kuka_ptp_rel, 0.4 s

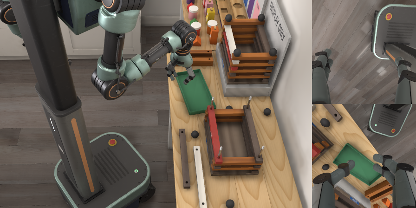R joints -17 -3 123 -2 -106 -110, 313 -228 973, 0 1 -100, -32 95 1, 36, tips 0 -27 145, 12 26 147, -12 26 147. L joints -41 8 68 13 -27 84, -1 301 677, 0 0 -100, 0 -100 0, 126, tips 0 75 145, 12 -74 147, -12 -74 147. Torso joints 916. Base. Camera -392 -975 2044, 39 50 -77, 79 -61 1

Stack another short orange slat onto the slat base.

R: PTP_REL {A1 0.00, A2 -0.20, A3 0.01, A4 -0.23, A5 -0.01, A6 -0.12}
R: GRIP(36.6)
L: PTP_REL {A1 0.04, A2 0.05, A3 -0.08, A4 0.16, A5 0.03, A6 -0.12}
SET_base({forward 67.0, left 108.3, turn_left -5.65})
